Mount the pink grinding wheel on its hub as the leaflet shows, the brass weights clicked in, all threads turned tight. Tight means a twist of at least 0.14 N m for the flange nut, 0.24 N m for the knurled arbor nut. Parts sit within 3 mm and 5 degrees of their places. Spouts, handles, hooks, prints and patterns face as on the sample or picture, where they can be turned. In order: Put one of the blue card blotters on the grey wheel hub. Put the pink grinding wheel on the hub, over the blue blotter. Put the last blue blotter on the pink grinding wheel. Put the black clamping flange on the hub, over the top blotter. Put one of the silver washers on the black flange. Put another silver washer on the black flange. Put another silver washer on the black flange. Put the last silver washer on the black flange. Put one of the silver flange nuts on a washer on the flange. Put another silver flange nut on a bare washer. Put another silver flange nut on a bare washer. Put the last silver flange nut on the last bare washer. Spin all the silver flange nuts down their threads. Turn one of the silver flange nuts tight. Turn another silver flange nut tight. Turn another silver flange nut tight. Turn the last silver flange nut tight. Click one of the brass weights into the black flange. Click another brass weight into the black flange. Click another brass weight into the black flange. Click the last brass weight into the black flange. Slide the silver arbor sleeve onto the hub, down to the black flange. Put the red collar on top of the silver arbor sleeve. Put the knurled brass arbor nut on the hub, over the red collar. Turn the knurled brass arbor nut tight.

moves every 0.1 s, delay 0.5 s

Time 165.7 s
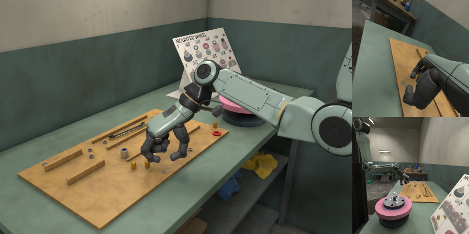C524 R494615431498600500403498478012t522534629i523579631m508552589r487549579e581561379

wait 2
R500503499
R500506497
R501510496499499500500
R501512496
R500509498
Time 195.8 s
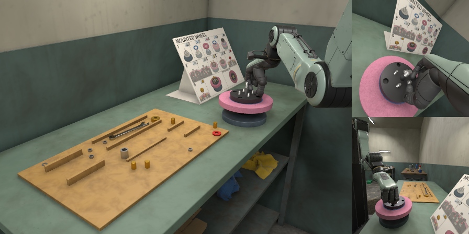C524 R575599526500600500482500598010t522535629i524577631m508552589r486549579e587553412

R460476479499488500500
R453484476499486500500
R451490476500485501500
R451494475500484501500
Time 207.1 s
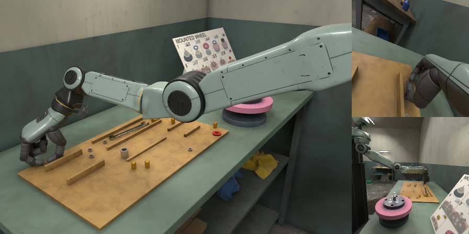C524 R408622438498600499409497459001t522540629i525567631m508553578r486551570e509561414

Rt500493500i499510499m500500508r500499507
Rt500497500m500501506r500500505
R500499500t500501500
R500496500
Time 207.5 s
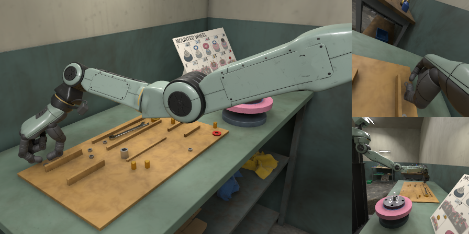C524 R408619438498600499409497459002t522539629i525568631m508552579r486549571e510561414

R500494501r500500501
R499492504
R498492506
R498499504
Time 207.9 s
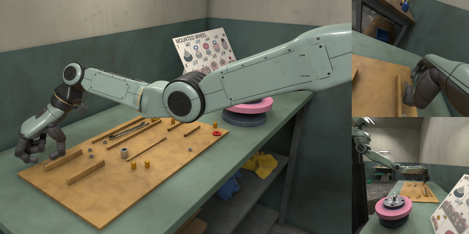C524 R408619438498600499409497459014t522532629i523579630m508552588r486548578e510561414

R499504502
R500504501
R500501500
hold
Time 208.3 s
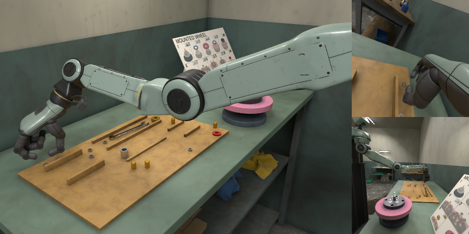C524 R407616439498600499409497459013t522534629i523580630m508553589r486548580e509560415

hold
hold
hold
hold
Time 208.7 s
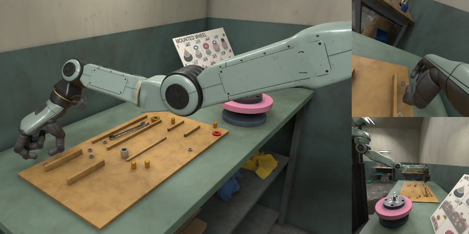C524 R407617440498600499409497459013t522534629i523580630m508553589r486548580e508558415

R502503498500498500500
R503506496500496500500
R504509495500495500500
R504511495500494500500
R503510497
R501506500
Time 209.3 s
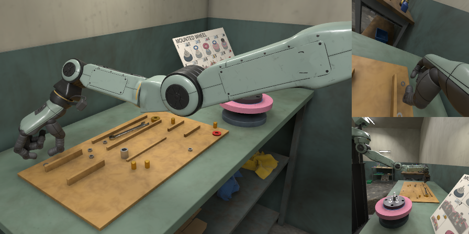C524 R407617440498600499409497458013t522534629i523580630m508553589r486548580e508558415

hold
hold
Rt500499500
hold
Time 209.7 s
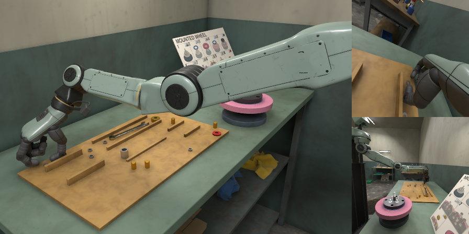C524 R409621438498600499413497451013t522534629i523580630m508553589r486548580e508558415

hold
R500501499501500499500
hold
R500501500i500500501
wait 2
Rt500503500i500497500
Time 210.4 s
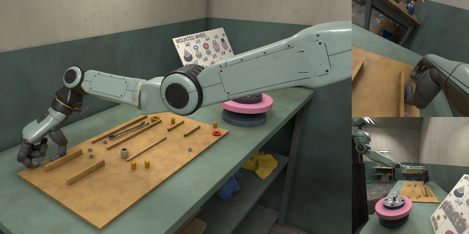C524 R409622438498600499413497451013t522534628i523580630m508553589r486548580e508557416

Rt500505500i500496500
Ri500496500
Ri500496501
Ri500496501
Rt500501500i500496500
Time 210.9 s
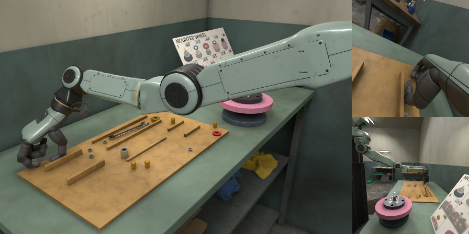C524 R409622437499600499413499451013t522534629i523579630m508553589r486548580e508557415

Rt500502500i501495500
Rt500502500i501496500
Rt500503500i500496501
Rt500504500i500496501
